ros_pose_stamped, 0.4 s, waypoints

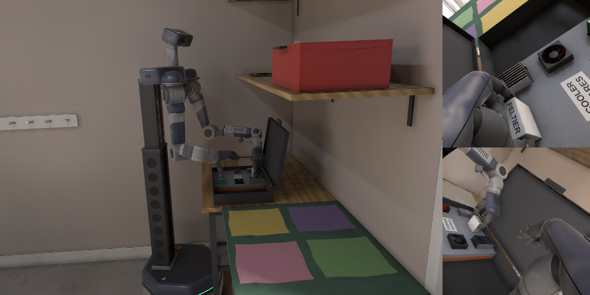R 354 -302 203, 29 44 -85, 47 70 53, 96, tips 15 -12 123, 21 106 124, 4 106 125, -13 107 122, -28 104 102. L 477 24 70, -9 -3 -100, -18 98 -1, 34, tips 15 -13 124, 16 -78 125, 7 -45 62, -10 -43 56, -22 -42 51. Base. Camera 544 -1938 721, -13 96 -25, 99 12 -4
right_pose: {position: {x: 0.3540, y: -0.3021, z: 0.2026}, orientation: {x: 0.279, y: 0.920, z: 0.265, w: 0.080}}
right_gripper: {position: 0.0960}
right_thumb: {thumb_x: 0.0149, thumb_y: -0.0120, thumb_z: 0.1231}
right_index: {index_x: 0.0211, index_y: 0.1057, index_z: 0.1242}
right_middle: {middle_x: 0.0040, middle_y: 0.1063, middle_z: 0.1253}
right_ring: {ring_x: -0.0125, ring_y: 0.1067, ring_z: 0.1216}
right_little: {little_x: -0.0281, little_y: 0.1044, little_z: 0.1022}
left_pose: {position: {x: 0.4771, y: 0.0239, z: 0.0704}, orientation: {x: 0.089, y: -0.995, z: 0.009, w: 0.048}}
left_gripper: {position: 0.0336}
left_thumb: {thumb_x: 0.0154, thumb_y: -0.0130, thumb_z: 0.1240}
left_index: {index_x: 0.0157, index_y: -0.0781, index_z: 0.1251}
left_middle: {middle_x: 0.0066, middle_y: -0.0450, middle_z: 0.0623}
left_ring: {ring_x: -0.0098, ring_y: -0.0430, ring_z: 0.0561}
left_little: {little_x: -0.0217, little_y: -0.0416, little_z: 0.0507}
base: {forward: 0.0000, left: 0.0000, turn_left: 0.000}

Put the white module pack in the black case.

right_pose: {position: {x: 0.3541, y: -0.3021, z: 0.2025}, orientation: {x: 0.279, y: 0.920, z: 0.264, w: 0.079}}
left_pose: {position: {x: 0.4784, y: 0.0239, z: 0.0633}, orientation: {x: 0.089, y: -0.995, z: 0.009, w: 0.048}}
left_gripper: {position: 0.0182}
left_thumb: {thumb_x: 0.0160, thumb_y: -0.0271, thumb_z: 0.1223}
left_index: {index_x: 0.0166, index_y: -0.0653, index_z: 0.1233}
left_middle: {middle_x: 0.0066, middle_y: -0.0450, middle_z: 0.0622}
left_ring: {ring_x: -0.0101, ring_y: -0.0424, ring_z: 0.0560}
left_little: {little_x: -0.0209, little_y: -0.0408, little_z: 0.0511}
